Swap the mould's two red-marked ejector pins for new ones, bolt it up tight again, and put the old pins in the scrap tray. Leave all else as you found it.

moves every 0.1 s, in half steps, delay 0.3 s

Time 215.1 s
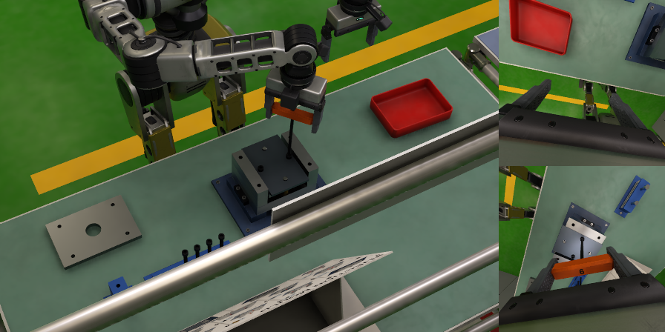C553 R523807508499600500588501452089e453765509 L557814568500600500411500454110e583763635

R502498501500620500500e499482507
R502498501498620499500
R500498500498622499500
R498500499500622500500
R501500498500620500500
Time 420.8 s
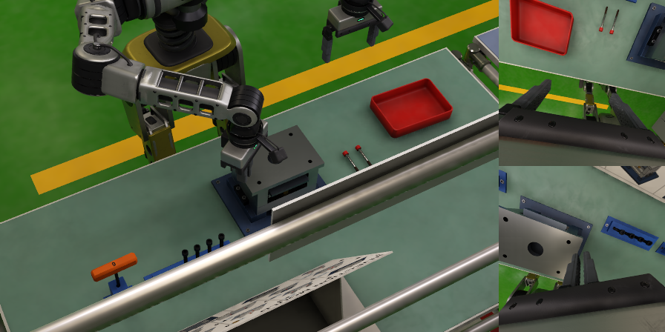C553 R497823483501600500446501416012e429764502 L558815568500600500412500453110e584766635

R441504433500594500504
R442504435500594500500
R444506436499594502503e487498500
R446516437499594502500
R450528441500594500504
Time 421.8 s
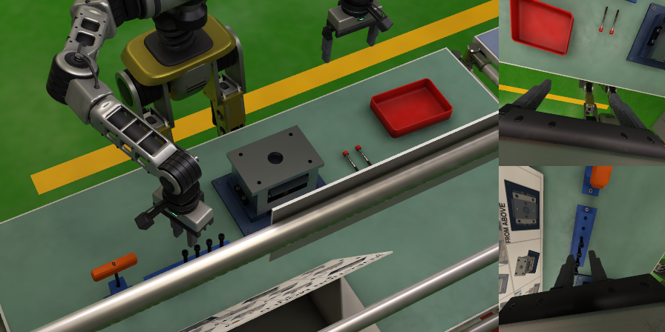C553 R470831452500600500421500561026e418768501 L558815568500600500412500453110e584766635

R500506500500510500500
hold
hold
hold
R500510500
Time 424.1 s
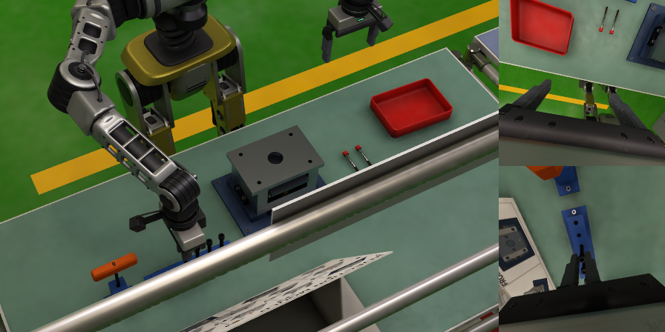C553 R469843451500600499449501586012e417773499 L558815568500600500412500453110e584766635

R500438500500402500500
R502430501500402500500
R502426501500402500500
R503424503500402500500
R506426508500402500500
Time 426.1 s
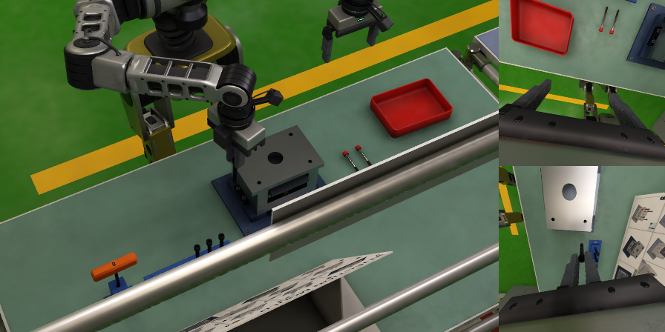C553 R495807483500600499576500435012e427761503 L558815568500600500412500453110e584766635

R549500561502402501500e545504508
R547500559500402500500e546504510
R547500559500402500500e547504513
R548500558500404500500
R545500555501404498500
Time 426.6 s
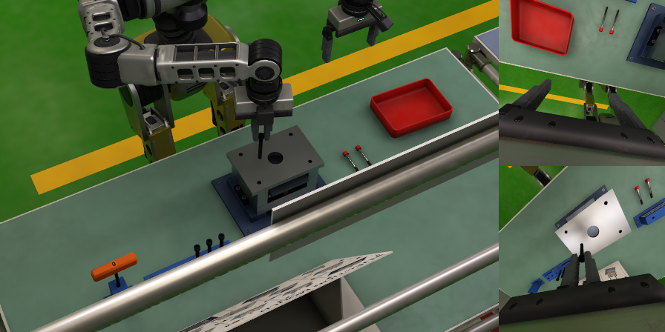C553 R508807499500600500598500519012e437761505 L558815568500600500412500453110e584766635

R539502547500402500500
R529506537500406500500
R518512522500422500500
R508518509500444500500
R502512501500470500500
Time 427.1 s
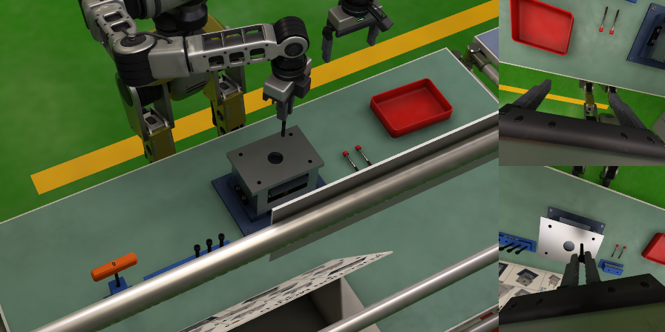C553 R520807514500600500546500589012e449763508 L558815568500600500412500453110e584766635

R500504500500490500500
hold
hold
R500500500500500500500
hold
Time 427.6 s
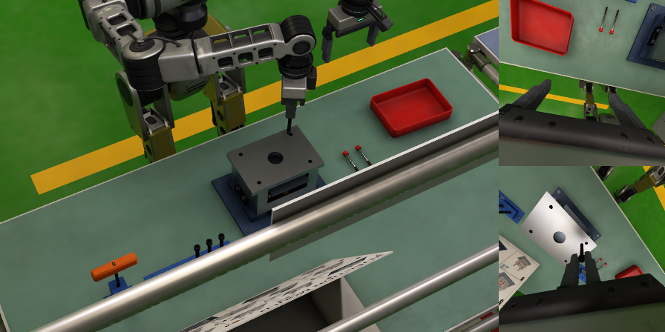C553 R523810517500600500504500600012e452766508 L558815568500600500411500453110e584766635

hold
R502502501
R502504504
R504506508
R505508509
R505508509
R505508507
R503508505
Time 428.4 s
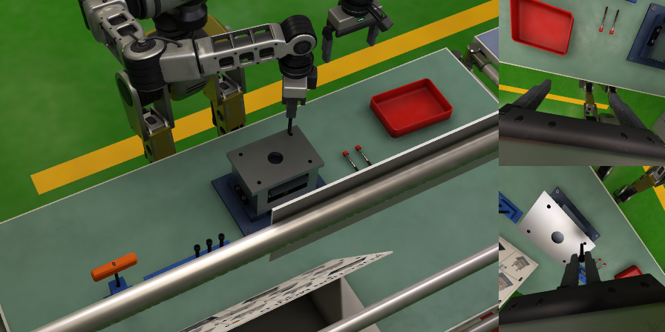C553 R523811518500600500504500600012e452766509 L558815568500600500412500453110e584766635

R502510504
R500510503
R500510500
R500510500
R500510500
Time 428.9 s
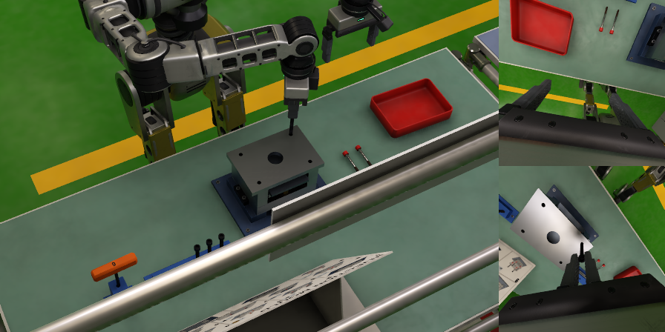C553 R524813520500600500504500600012e454767509 L558815568500600500412500453110e584766635

R500510500
R498510499
R498512499e498498499
R500512500
R502510501
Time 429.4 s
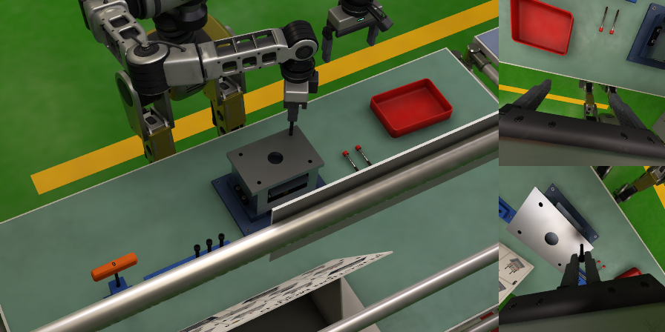C553 R524816520500600500504500600012e454769508 L558815568500600500412500453110e584766635

R500508500
R500504500
hold
hold
R500512500
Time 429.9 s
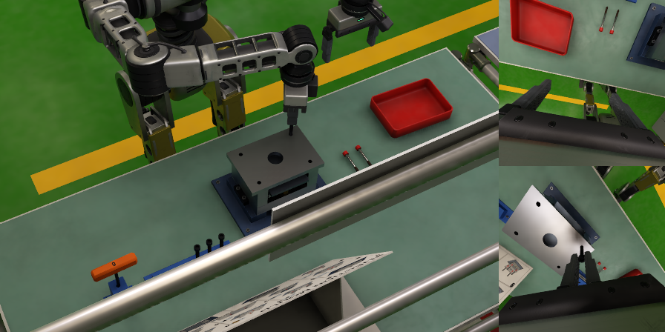C553 R524819520500600500504500600012e453769508 L558815568500600500412500453110e584766635

R500524500
R501532498
R501532498
R500534500
R500532500
R500524500
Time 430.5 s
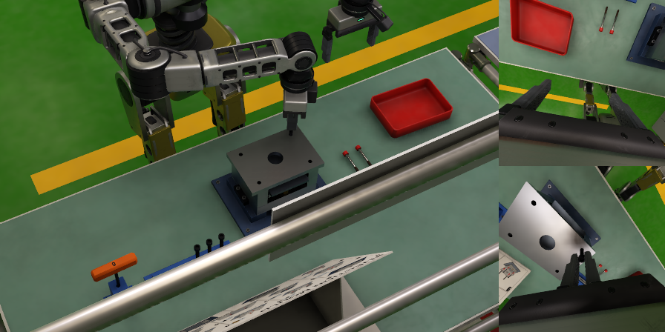C553 R524824520500600500504500600012e453771508 L558815568500600500412500453110e584766635

R501516498
R501508498
hold
hold
R501504498500516500500
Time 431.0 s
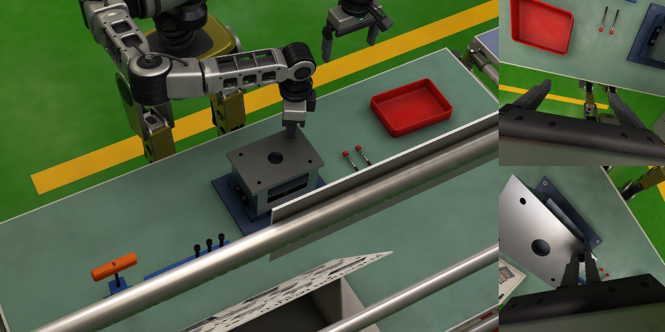C553 R524830520500600500504500600012e453775507 L558815568500600500412500453110e584766635

R501504498500536500500
R501504498500570500500
R501504498500600500500
R501504498500616500500
R501504498500620500500e500486503
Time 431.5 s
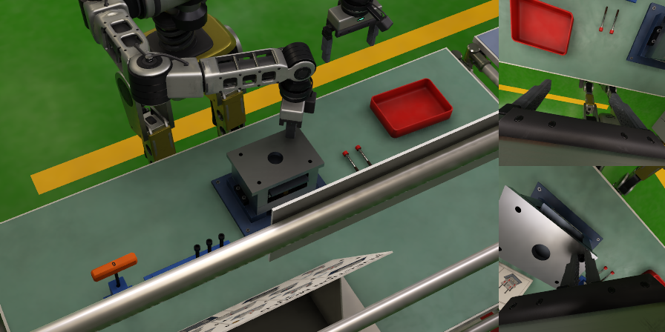C553 R524830520500600500522500598012e454775507 L558815568500600500412500453110e584766635

R501504498500620500500
R500504497500620500500
R501504496500620500500
R500504497499620502500
R501504496499620502500e501484506
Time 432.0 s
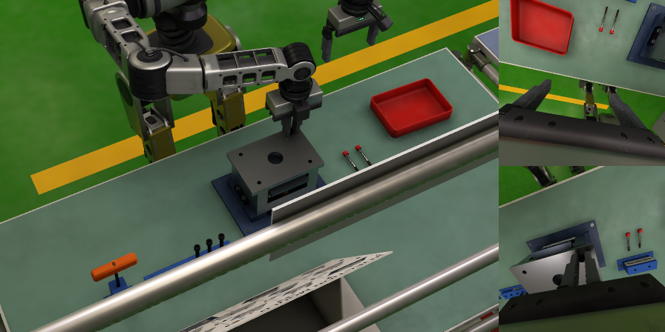C553 R524830520500600500595500530012e453772507 L558815568500600500412500453110e584766635

R500504497499620502500
R500504497497620500500
R500504497498620499500
R500504497500620500500
R500504497500620500500e506482508
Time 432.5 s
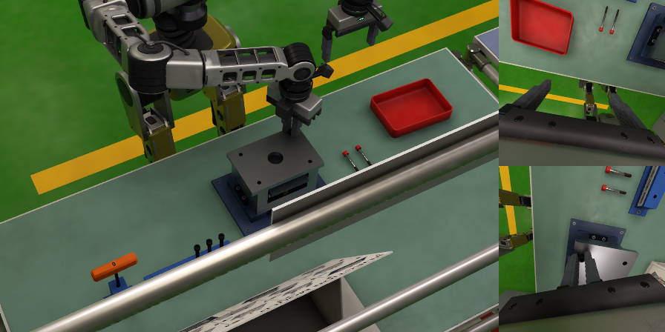C553 R524830520500600500571500430012e454769508 L558815568500600500412500453110e584766635

R500504497499620502500
R500504497499620502500
R500504497500620500500
R500504497500620500500
R500504497499620502500e505478512
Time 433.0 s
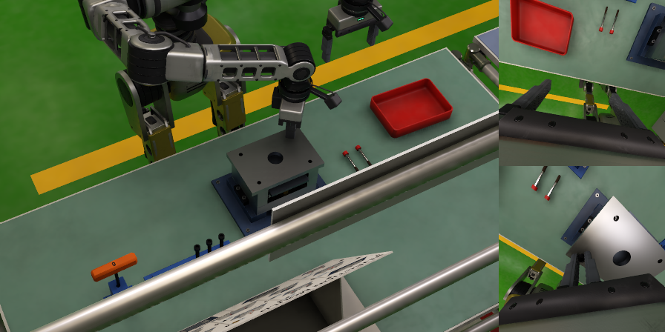C553 R524830520500600500471500404012e454764510 L558815568500600500412500453110e584766635

R500504497499620502500
R501504496499620502500
R501504496500620500500
R501504496500620500500
R501504496499618502500e509472520
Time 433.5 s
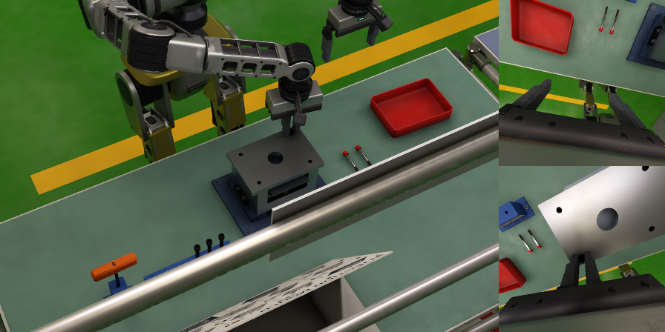C553 R524830520500600500402500481012e454759512 L558815568500600500411500453110e584766635

R501504496499620502500
R501504496499612502500
R501504496498572499500
R501504496498528499500
hold
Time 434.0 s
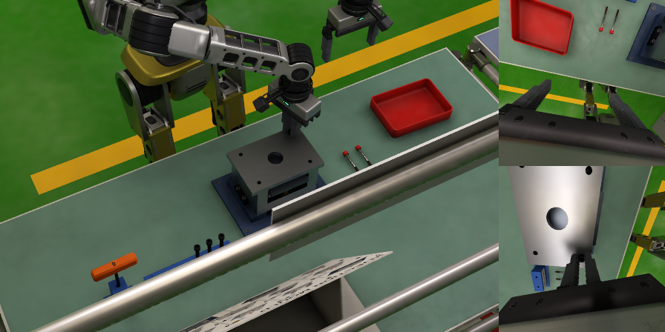C553 R524830520500600500436500577012e456753516 L558815568500600500412500453110e584766635

hold
R501500498500500500500
hold
hold
hold
R500500500
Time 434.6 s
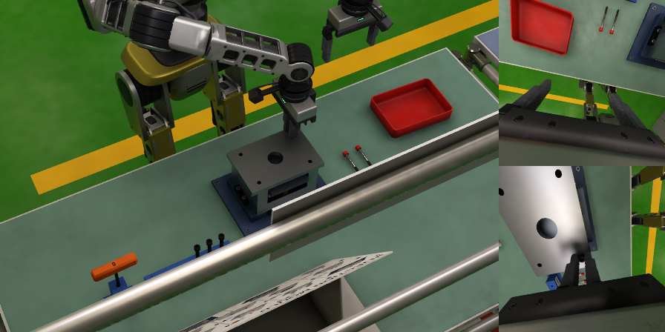C553 R524830520500600500454500589012e456751518 L558815568500600500412500453110e584766635

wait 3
R501502498500486500510
R500504497499464502500
R500504497500430500500
R501502498500402500500
R500500500500388500500
R500500500500384500500
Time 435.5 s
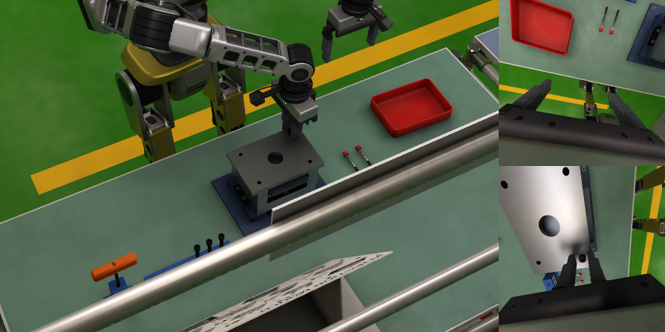C553 R524831520500600500444500583022e456752517 L558815568500600500412500453110e584766635

R500500500500384500500
R500500500500384500500
R500500500500384500500
R500500500500384500500
R500500500500384500500e498514493
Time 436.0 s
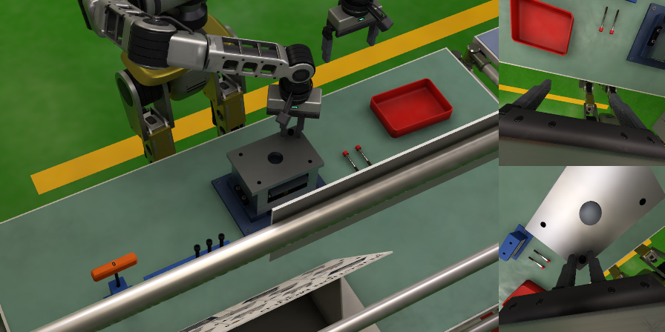C553 R524831520500600500400500499022e455758513 L558815568500600500412500453110e584766635

R500500500500384500500
R502500501500384500500
R500500500500384500500
R500500500500384500500
R499500502500384500500
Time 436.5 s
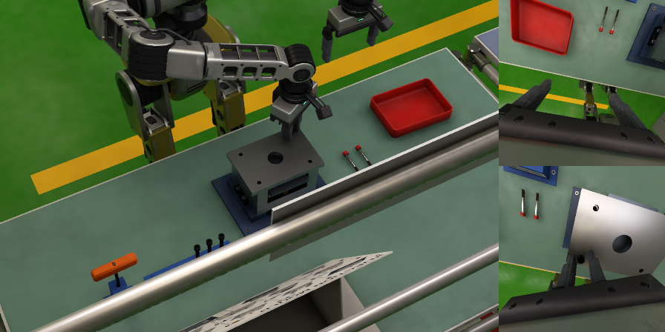C553 R524831520500600500453500412022e454763510 L558815568500600500412500453110e584766635

R500500500500384500500
R500500500502384501500e500510497
R500500500502384501500
R500500500500384500500
R500500500500384500500
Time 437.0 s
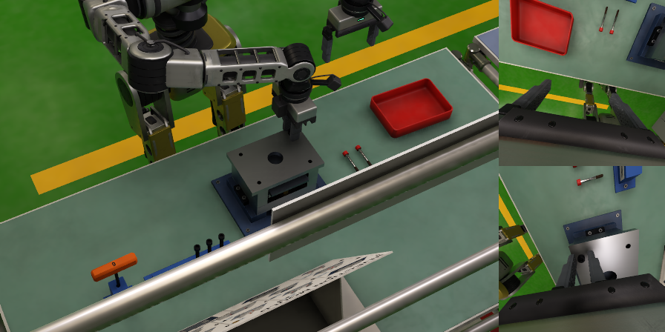C553 R524831520500600500554500416022e453768508 L558815568500600500412500453110e584766635

R500500500500384500500
R500500500500384500500
R500500500500384500500
R500500500500384500500e498504499
R500500500500384500500
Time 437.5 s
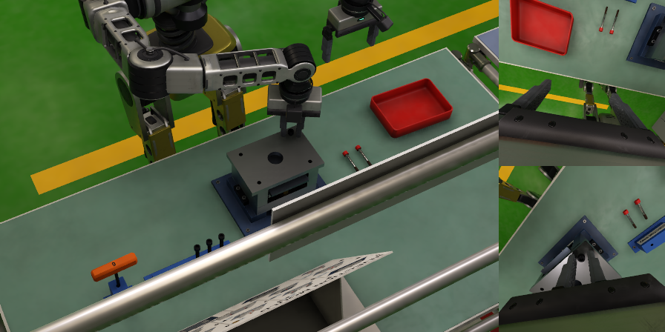C553 R524831520500600500600500506022e453772507 L558815568500600500412500453110e584766635

R500500500500384500500
R500500500500392500500
R500500500500432500500
R500500500500474500500
hold
